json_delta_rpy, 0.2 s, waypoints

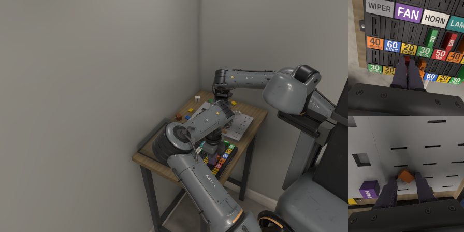R 627 -233 34, -11 16 -98, -90 -44 3, 40. L 451 -12 67, -1 0 -100, 31 -95 0, 8. Base. Camera -74 531 948, 63 -44 -64, -61 -79 -7

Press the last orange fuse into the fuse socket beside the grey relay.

{"right": {"position": {"x": 0.1, "y": -0.2, "z": -0.2}, "grip": 0.54}, "left": {"rotation": {"roll": 0.0, "pitch": -0.1, "yaw": 0.0}, "grip": 0.20}, "base": {"forward": 0.0, "left": -0.1, "turn_left": 0.0}}
